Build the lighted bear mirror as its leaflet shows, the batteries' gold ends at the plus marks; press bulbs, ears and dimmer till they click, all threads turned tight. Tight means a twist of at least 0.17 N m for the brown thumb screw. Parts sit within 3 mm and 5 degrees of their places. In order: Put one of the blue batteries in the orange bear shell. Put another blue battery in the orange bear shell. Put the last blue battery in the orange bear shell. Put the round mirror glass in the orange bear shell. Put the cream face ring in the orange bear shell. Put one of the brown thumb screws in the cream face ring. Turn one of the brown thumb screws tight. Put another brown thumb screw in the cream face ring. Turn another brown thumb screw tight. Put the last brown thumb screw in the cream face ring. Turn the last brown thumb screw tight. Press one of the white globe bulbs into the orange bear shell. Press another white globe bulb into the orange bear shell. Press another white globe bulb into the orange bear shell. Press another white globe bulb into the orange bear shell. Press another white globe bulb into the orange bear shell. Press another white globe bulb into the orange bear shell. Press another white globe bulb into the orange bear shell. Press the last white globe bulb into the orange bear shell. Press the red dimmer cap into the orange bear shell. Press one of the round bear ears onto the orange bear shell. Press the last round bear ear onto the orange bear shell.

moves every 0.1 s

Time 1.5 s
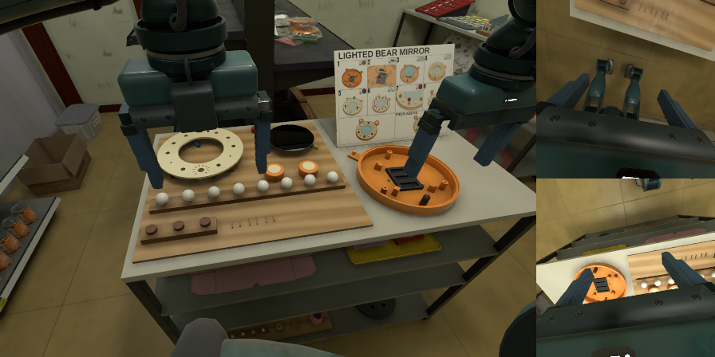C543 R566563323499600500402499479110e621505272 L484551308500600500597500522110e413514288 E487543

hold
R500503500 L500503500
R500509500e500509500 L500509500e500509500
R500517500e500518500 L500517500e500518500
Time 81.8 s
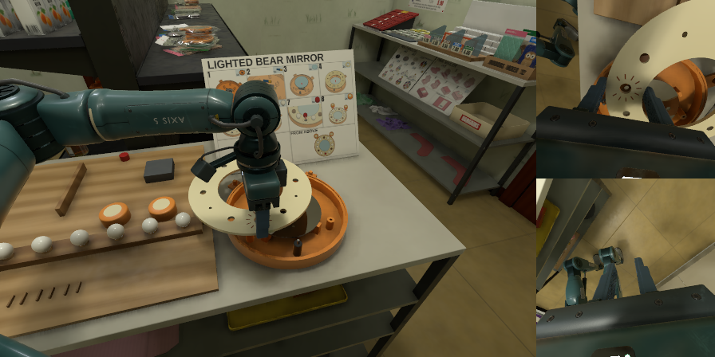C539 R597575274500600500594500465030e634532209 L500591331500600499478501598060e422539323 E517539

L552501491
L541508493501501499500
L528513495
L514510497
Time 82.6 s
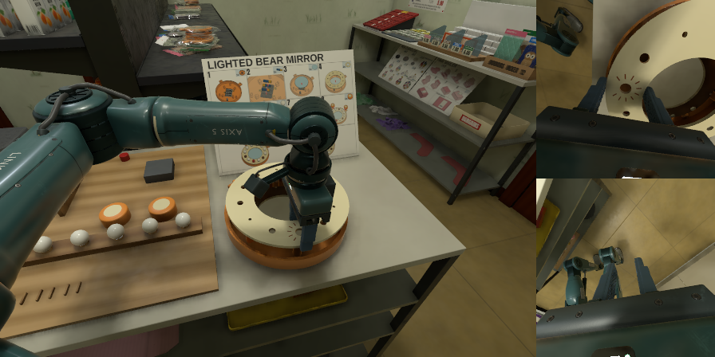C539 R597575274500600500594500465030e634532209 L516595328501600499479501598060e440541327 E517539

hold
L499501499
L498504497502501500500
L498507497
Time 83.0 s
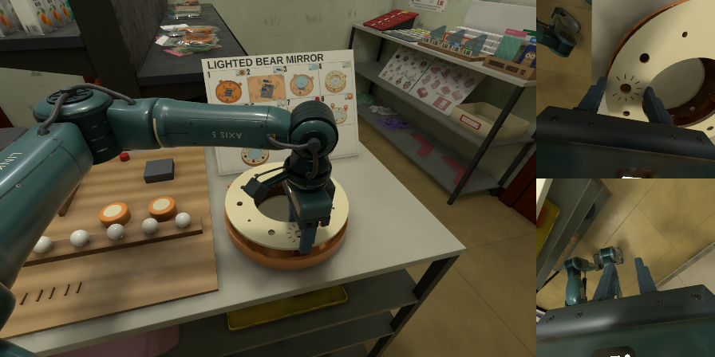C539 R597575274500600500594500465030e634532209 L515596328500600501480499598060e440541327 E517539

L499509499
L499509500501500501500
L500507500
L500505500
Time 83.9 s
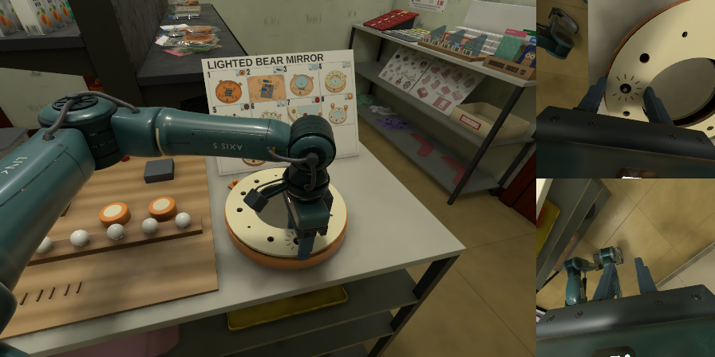C539 R597575274500600500594500465030e634532209 L515601328499600501480499598060e440543327 E517539

L500503500
L500503500
L500503500
L500502500
hold
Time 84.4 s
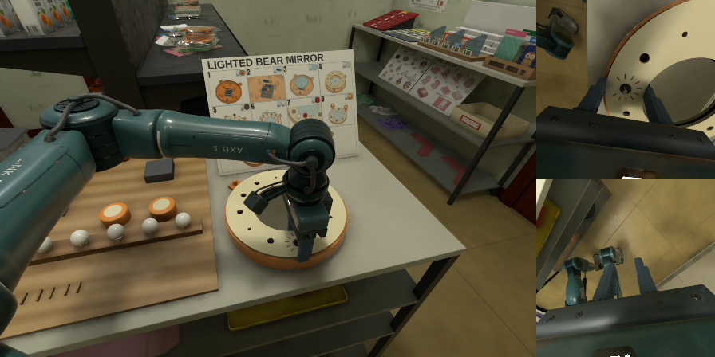C539 R597575274500600500594500465030e634532209 L515602328499600501480499598060e440544328 E517539

hold
L500503500500500500510
L500503500500500500508
hold
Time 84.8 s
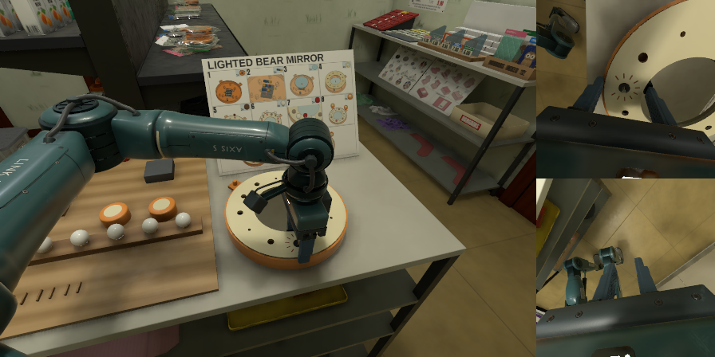C539 R597575274500600500594500465030e634532209 L515602328500600501480499598067e440544327 E517539

hold
L500498499501500501500
L500489499
L489482503501499501500
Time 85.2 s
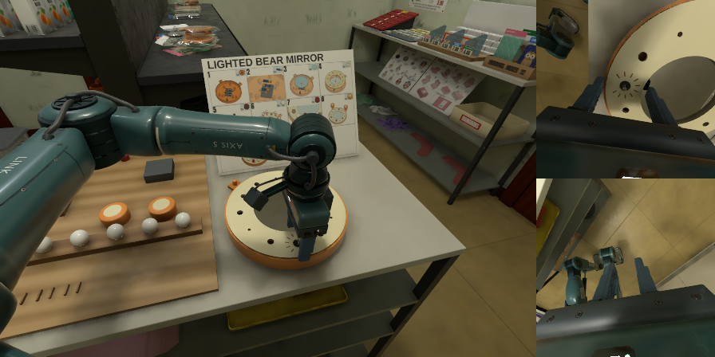C539 R597576274500600500594500465030e634532209 L515599328499600501480498598068e440543327 E517539

L470481508501495500500
L452486511500491500471
L440492511500487500500
L435497509500484500500
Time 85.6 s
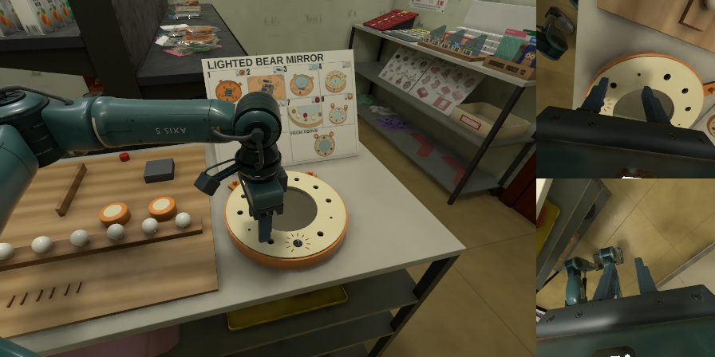C539 R597575274500600500594500465030e634532209 L493594332499600502465497594050e422540324 E517539

L433498506500483500500e438497471
L433499503499482500500e441497465
L434499500499482500500e445499460
L433499496499481500500e448500453
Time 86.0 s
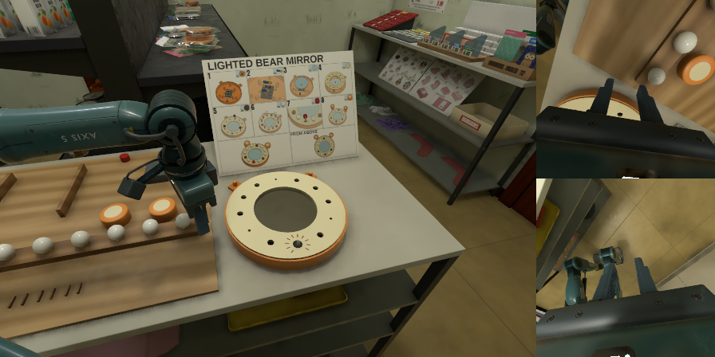C539 R597576274500600500594500465030e634532209 L464594333499600501441498581039e397540309 E517539

L433499492500480500500
L434499489500480500500
L436499486500480500500
L435499483500480500500
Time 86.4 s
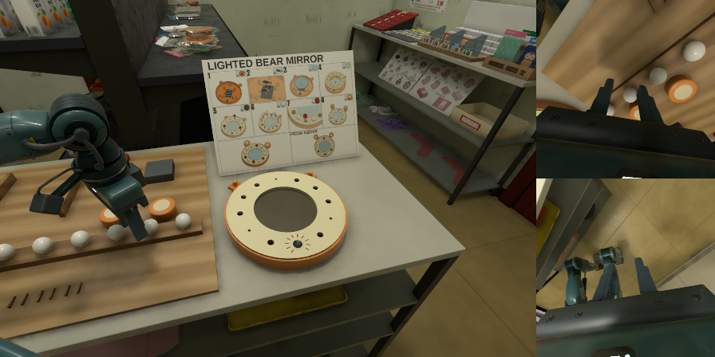C539 R597576274500600500594500465030e634532209 L436593328500600502420499560039e378541284 E517539

L436499480500480500500
L437499477499481500500
L438499475499481500500e489502435
L440499473500482500500e495504437
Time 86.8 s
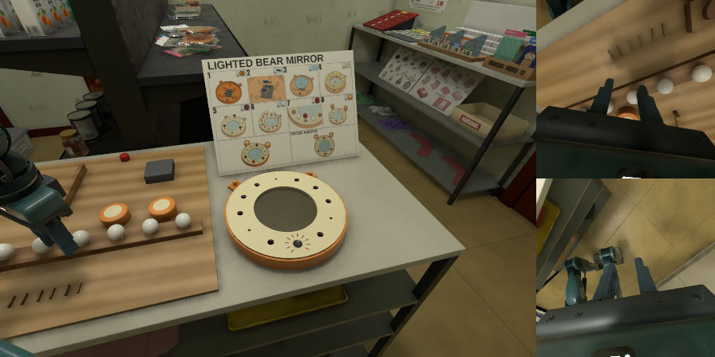C539 R597576274500600500594500465030e634532209 L408593317500600501406500534039e370540255 E517539

L440499470500482500500e503504438
L442499468500483501500e506501443
L443501466500484501500e511502449
L452505469500487500500e511501458
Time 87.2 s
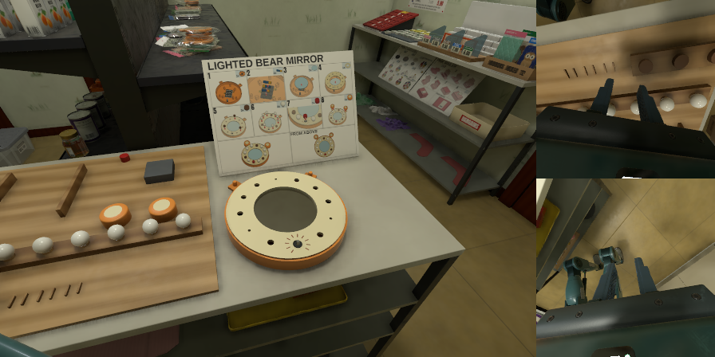C539 R597576274500600500594500465030e634532209 L386593305500600502401500513039e373542230 E517539

L467512478500492500500e509501472
L481513487499496501500e505503485
L493506496e501500496
L498502500500499500500
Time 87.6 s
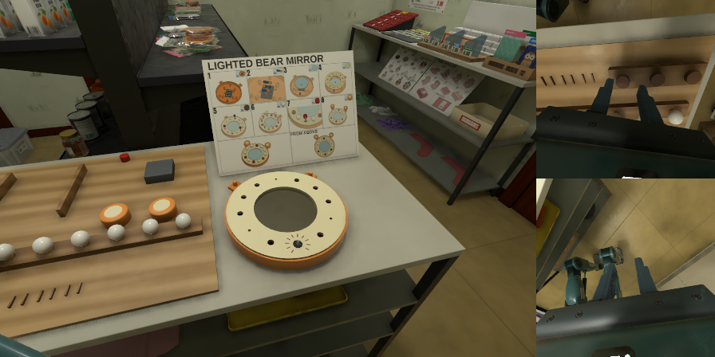C539 R597576274500600500594500465030e634532209 L377597298500600501400500505039e375542222 E517539

hold
hold
L503507500
L505514500499500500500
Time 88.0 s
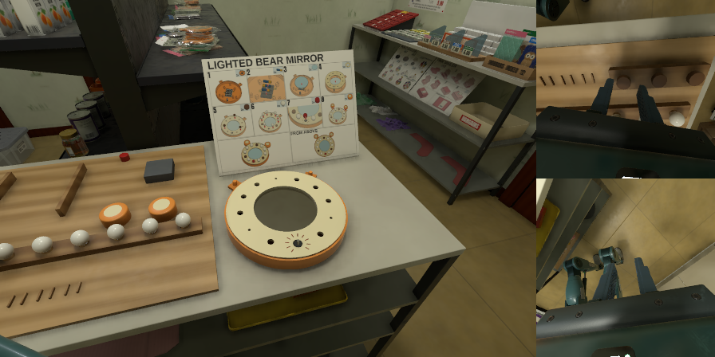C539 R597576274500600500594500465030e634532209 L377599298500600501400500504039e375542222 E517539

L504516500
L502513500
L500507500
L500502500
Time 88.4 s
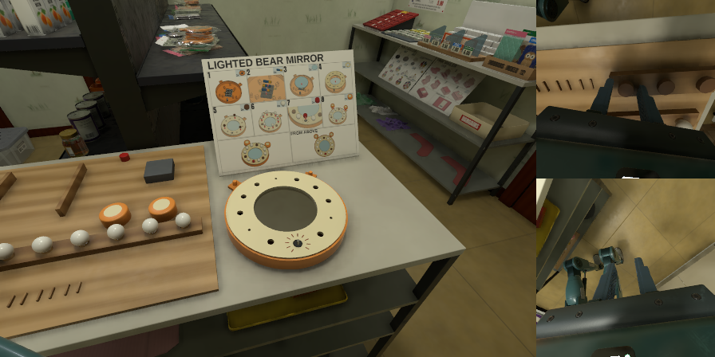C539 R597576274500600500594500465030e634532209 L378603298500600501400500504039e375542223 E517539

hold
L500500500500500500492
hold
L500500500500500500492
L500500500500500500492
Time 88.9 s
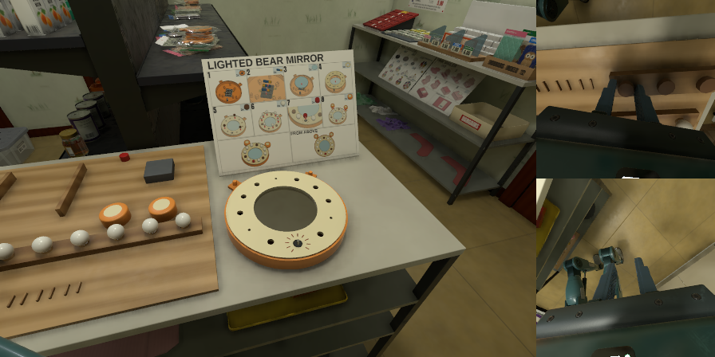C539 R597576274500600500594500465030e634532209 L378603298500600501400500504026e375542223 E517539

hold
L500500500500500500492
hold
L500500500500500500492
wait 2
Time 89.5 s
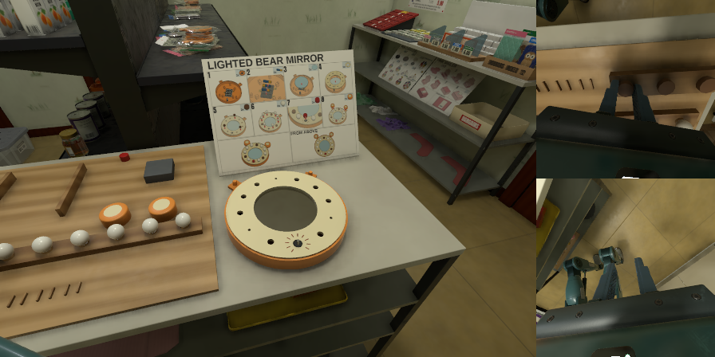C539 R597576274500600500594500465030e634532209 L378603298500600501400500504023e375542223 E517539

L500481500e500500500
L503465502e499499501
L518469509500497501500e496498511
L535483517500493500500e493499524
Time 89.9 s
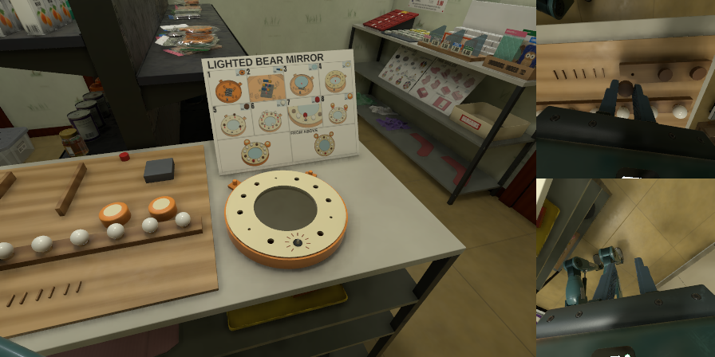C539 R597575274500600500594500465030e634532210 L383592301499600501400499501023e375541225 E517539

L548493523499489500500e489498535
L554497525500486500500e491498544
L558499525500485500500e492499551
L557499524500484499500e496499556
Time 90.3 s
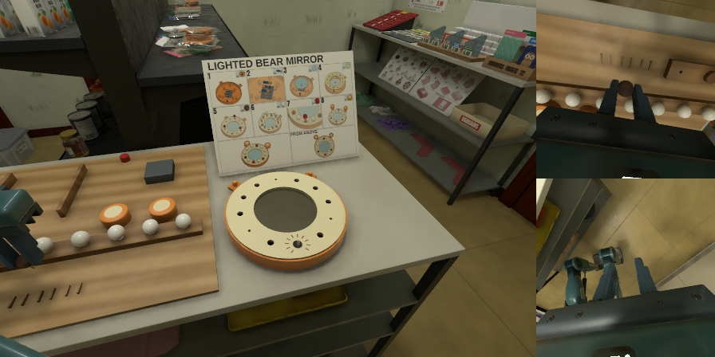C539 R597576274500600500594500465030e634532209 L406591312499600501402499481023e371541243 E517539

L557499523500483499500
L558499523500483500500
L559499522500482500500
L558499521500482500500
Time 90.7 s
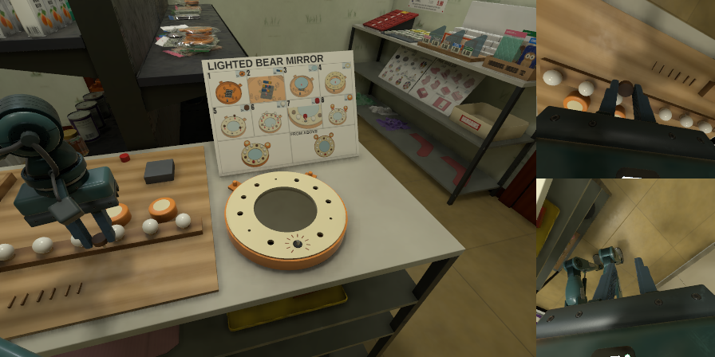C539 R597576274500600500594500465030e634532209 L432591322499600500410499456023e373540271 E517539

L558499520500481500500
L559499520500481500500
L559499519500481499500e538498558
Re500499499 L560499518500481499500e543497553
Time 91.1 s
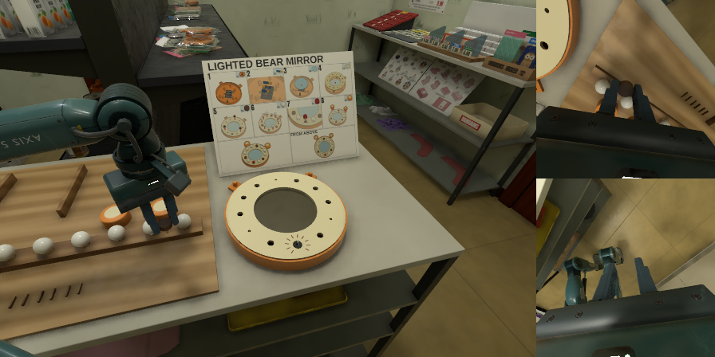C539 R597577274500600500594500465030e634532209 L457591330499600499426499433023e386541298 E517539

L561499517501481500500e548496549
L561499516501481500500
L561499515501482500500
L561500514500482499500
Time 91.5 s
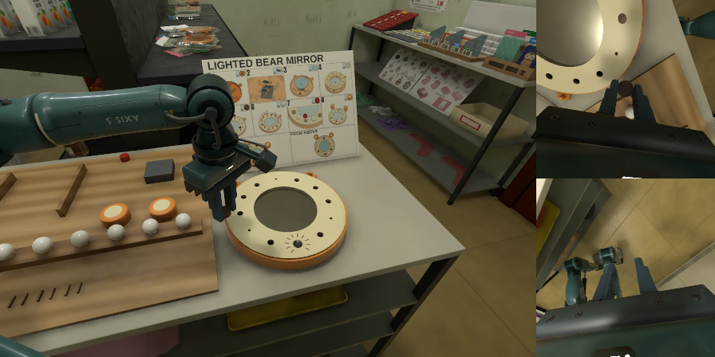C539 R597576274500600500594500465030e634532209 L480590336499600500444499417023e408539317 E517539

L561499513500482499500
L561499512501483500500
L562499511501484500500
L562499510501485499500
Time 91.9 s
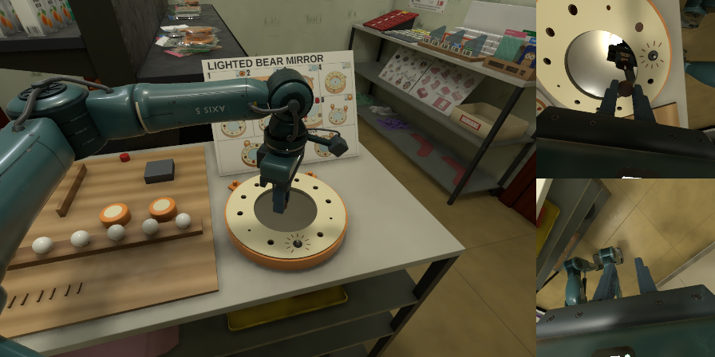C539 R597576274500600500594500465030e634532209 L510589341499600499469499405023e434539327 E517539

L560500508501488499500
L557502507501491499500
L543508506501491499500
L527513504501491499500
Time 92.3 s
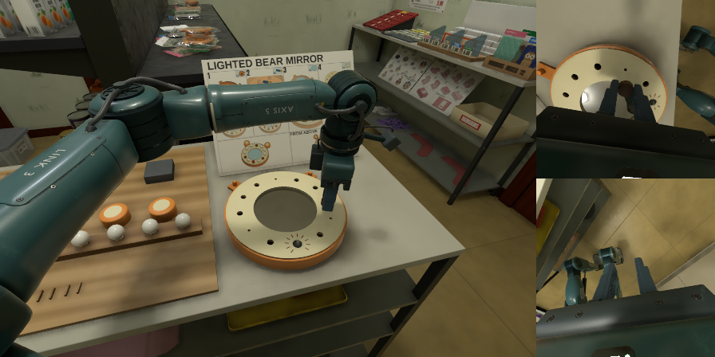C539 R597576274500600500594500465030e634532209 L532592344500600499484499401023e457540327 E517539

L512510503500494499500
L504504501500498500500
hold
hold
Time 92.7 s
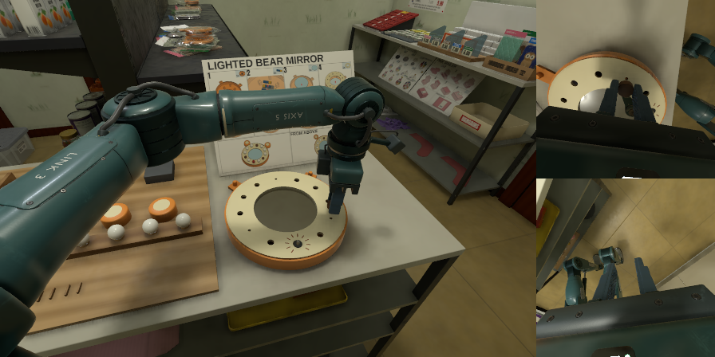C539 R597576274500600500594500465030e634532209 L534593344500600499487499401023e461541327 E517539

L499500500
hold
L500502500
L501505499
L501507498
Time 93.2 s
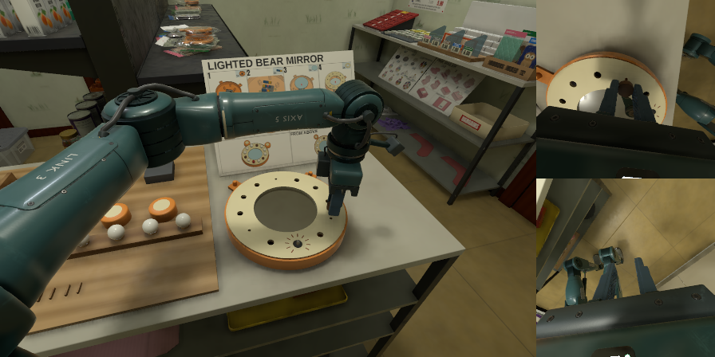C539 R597576274500600500594500465030e634532209 L534595344500600499487499401023e461541327 E517539

L500506499
L500506500
L500506500
L500506500
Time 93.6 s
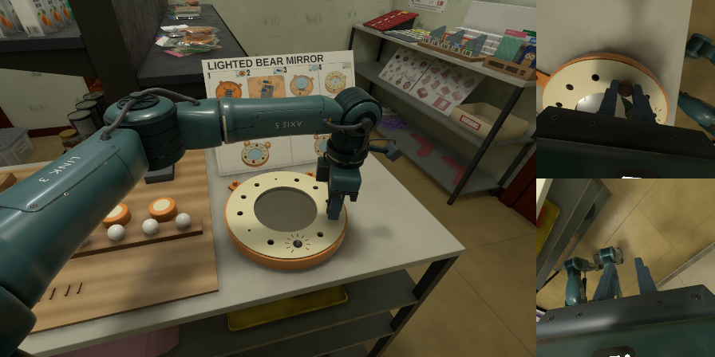C539 R597576274500600500594500465030e634532209 L534597344500600499487499401023e461543327 E517539

L500505500
L500505500
L500505499
L500504499
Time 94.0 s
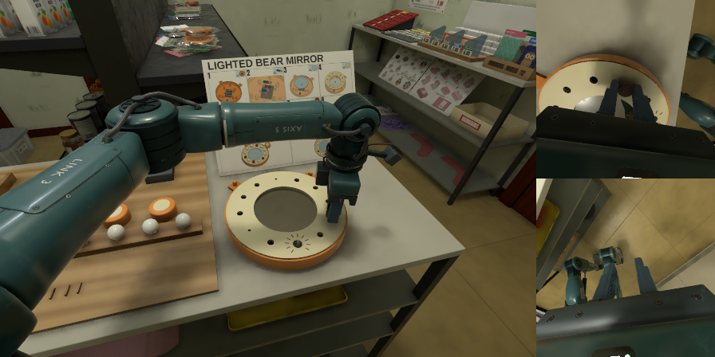C539 R597576274500600500594500465030e634532209 L534600344500600499487499401023e461544327 E517539

L500502500
hold
hold
L499501500
L499502500500504500500
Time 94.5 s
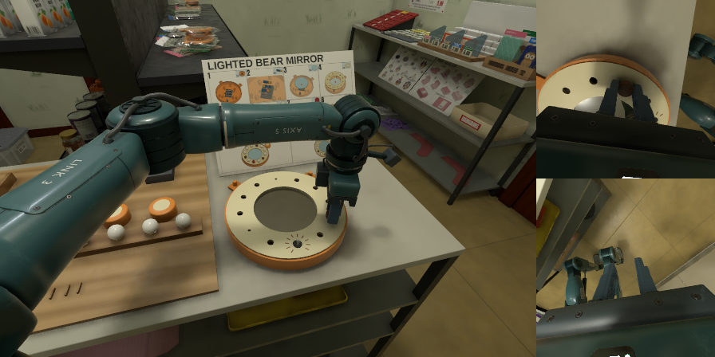C539 R597576274500600500594500465030e634532209 L534600344500600500487499401023e461544327 E517539

L499503500500524500500
L499503500500547500500
L499503500499558500500
L499503500499561500500
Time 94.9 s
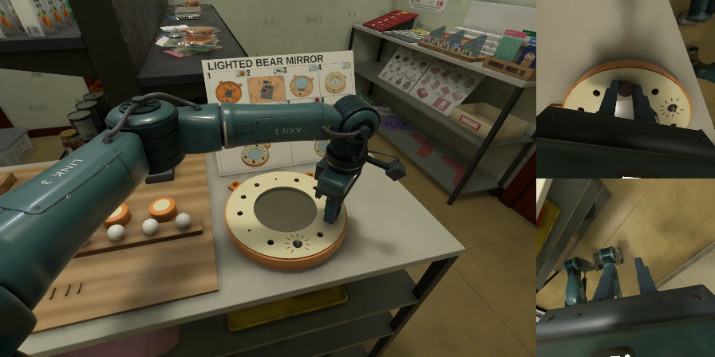C539 R597576274500600500594500465030e634532209 L534600344500600500445500417023e461544327 E517539

L499503501500561500500
L500503501500560500500
L500503501500561500500
L500503501500561500500
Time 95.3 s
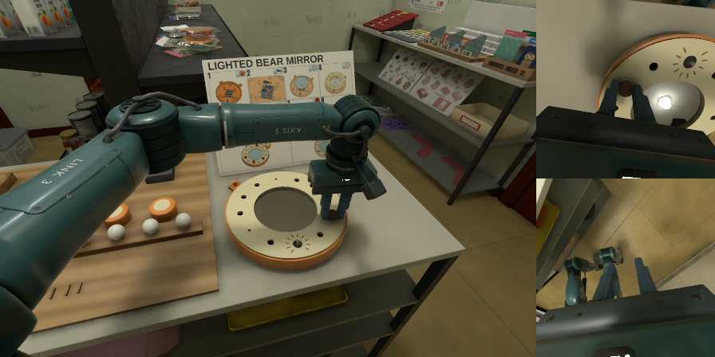C539 R597576274500600500594500465030e634532209 L534600344500600499400500501023e461544327 E517539

L500503501500561500500
L500503501500560499500
L500503501499560499500
L500503501499561500500
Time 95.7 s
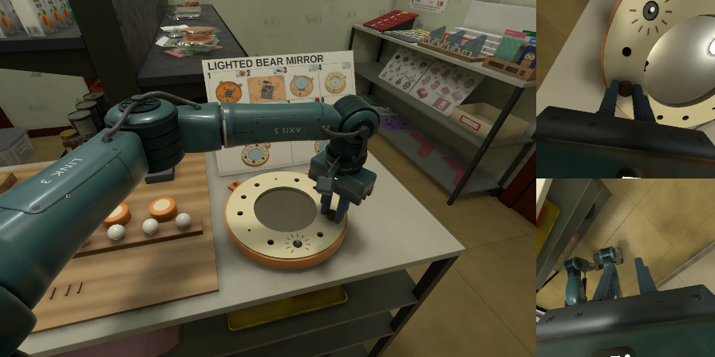C539 R597576274500600500594500465030e634532209 L534600344500600499438500578023e461544327 E517539

L501502500500561500500
L501502500500560499500
L501502500499560499500
L501502500499561499500
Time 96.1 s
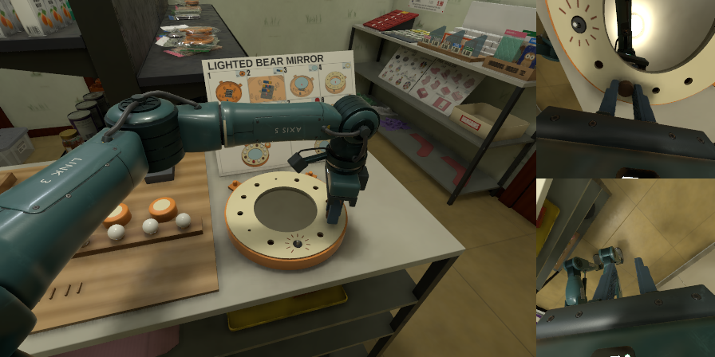C539 R597576274500600500594500465030e634532209 L534600344500600500522500598023e461543327 E517539

L501502500499561500500
L501502500499560500500
L501502499499560500500
L500502499499561500500
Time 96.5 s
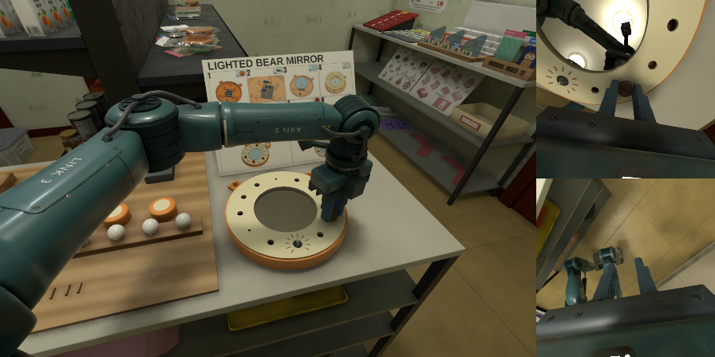C539 R597576274500600500594500465030e634532209 L534600344500600500590500545023e461543327 E517539

L500502499499561500500
L500502499499560500500
L500502499499561500500
L500502499499560500500
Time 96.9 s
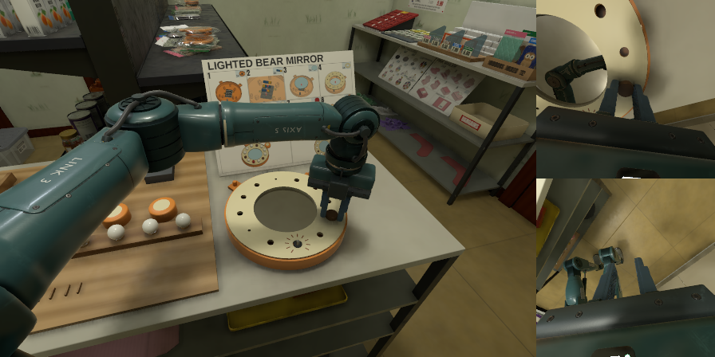C539 R597576274500600500594500465030e634532209 L534600344500600500591500458023e461543327 E517539

L500502499499560500500
L499502499499556500500
L499502499499537500500
hold
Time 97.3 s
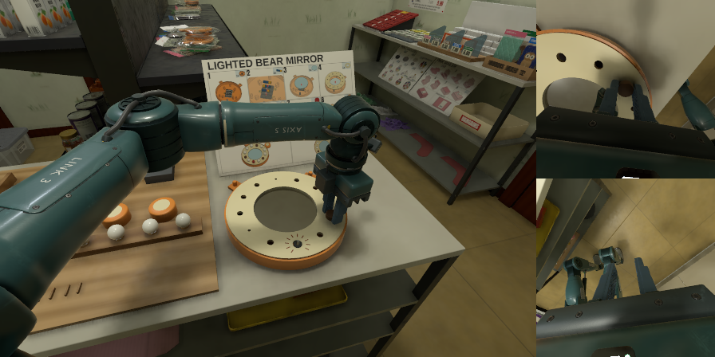C539 R597576274500600500594500465030e634532209 L534600344500600500539500408023e461543327 E517539

hold
hold
L499502500499500500510
hold
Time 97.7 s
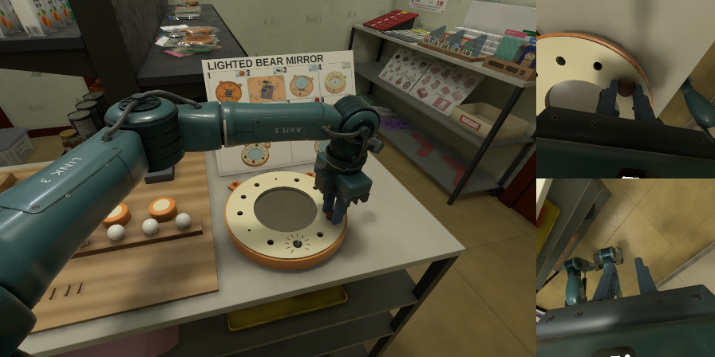C539 R597576274500600500594500465030e634532209 L534600344500600500537500407025e461543327 E517539

hold
hold
L500500500500487500500
L500500500500464500500
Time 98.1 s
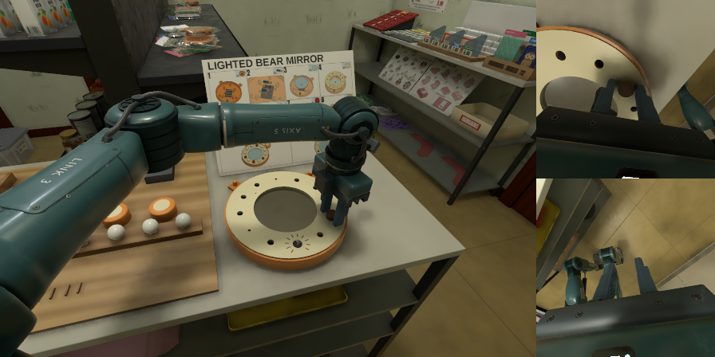C539 R597576274500600500594500465030e634532209 L534601344500600499550499413033e461544327 E517539

L500500500500448500500
L500500500500442501500
L500500500500442501500
L501499499500442500500
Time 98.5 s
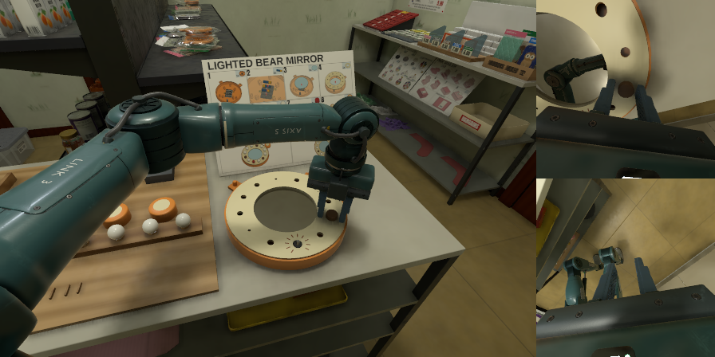C539 R597576274500600500594500465030e634532209 L534601344500600499598500481033e461544327 E517539

L500499499501441500500e499497500
L500500500501442500500
L500501500500442500500
L500501500500441500500
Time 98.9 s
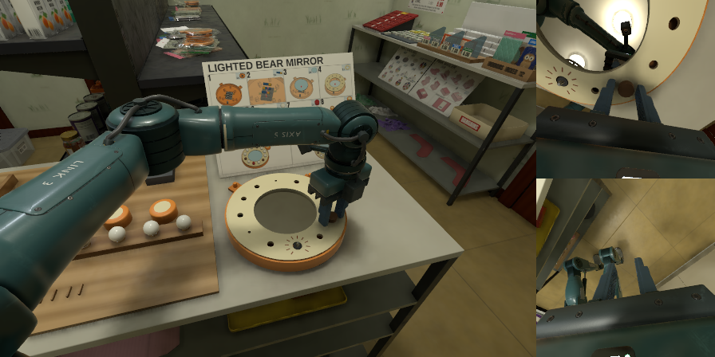C539 R597577274500600500594500465030e634532209 L534602343500600499578500562033e461545327 E517539

L500499501500441500500
L500499500500441500500
L500500500500441500500
L500500500500442501500
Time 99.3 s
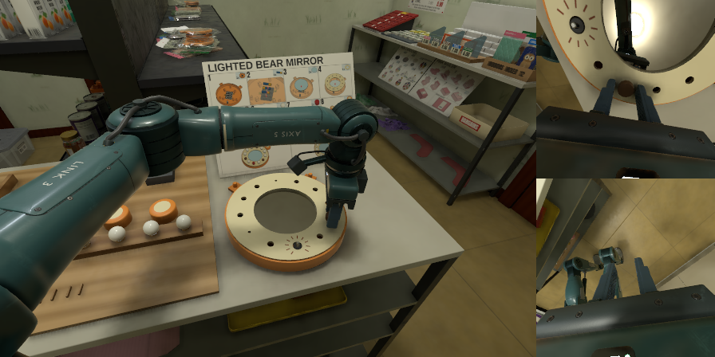C539 R597577274500600500594500465030e634532209 L534602344500600499502501600033e461545327 E517539

L500500500500442501500e501498500
L500500500500441500500
L500500500500442500500
L500499500500441500500
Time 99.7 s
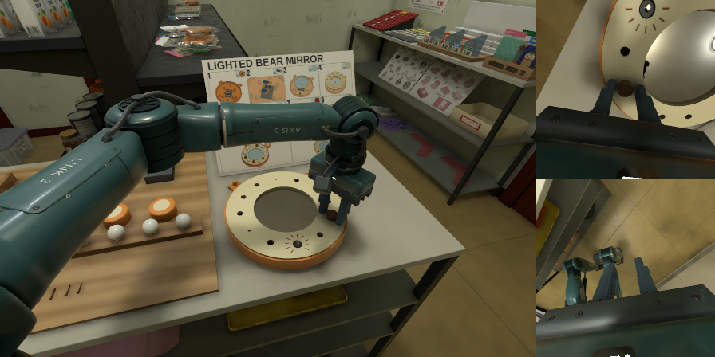C539 R597576274500600500594500465030e634532209 L534601344500600499425501566033e461544327 E517539

L500500500500441501500
L500500500500441501500
L500500500501441500500
L500500500501442500500
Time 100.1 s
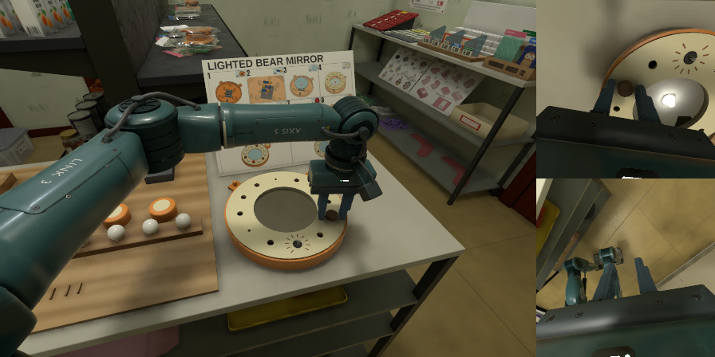C539 R597576274500600500594500465030e634532209 L534601344500600500401500485033e461544327 E517539

L500500500500441500500
L500500500500442501500
L500500500500441501500
L500500500500441500500
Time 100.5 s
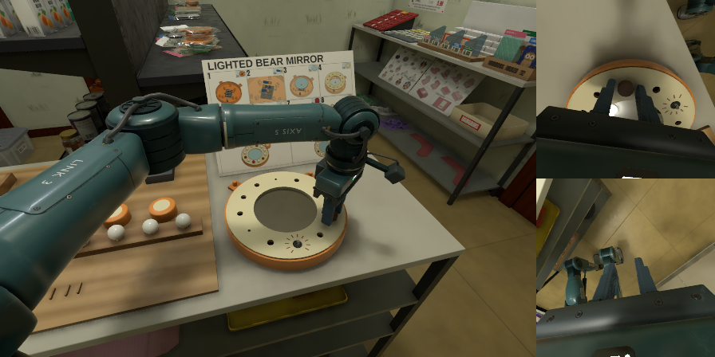C539 R597576274500600500594500465030e634532209 L534600344500600499448499415033e461544327 E517539

L500500500500455500500
L500500500500478500500
L500500500500494500500
hold
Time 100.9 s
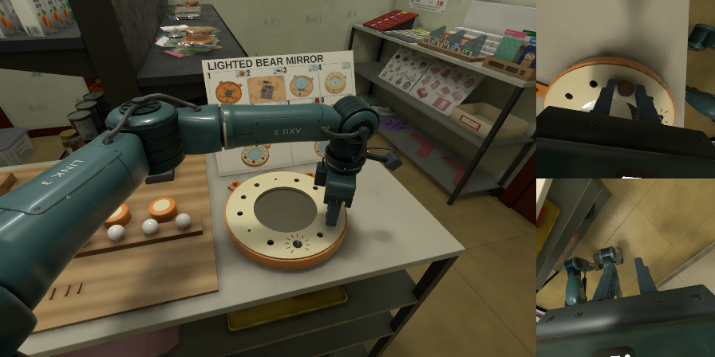C539 R597576274500600500594500465030e634532209 L534600344500600499476499403033e461544327 E517539

hold
L500500500500500500487
hold
hold
hold
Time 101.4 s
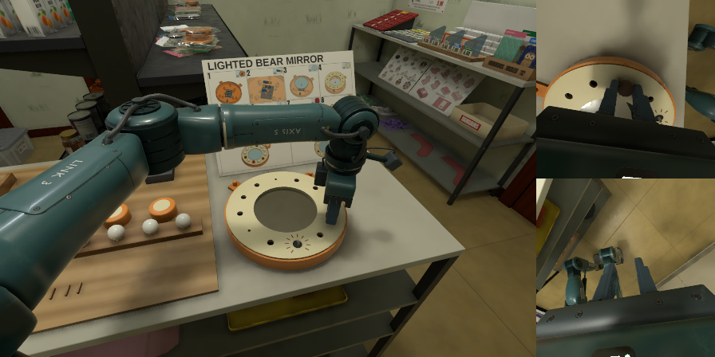C539 R597576274500600500594500465030e634532209 L534600344500600499476499403024e461544327 E517539

L500500500500513500500
L500500500500536500495
L500500500500553500500
L500500500500558500500
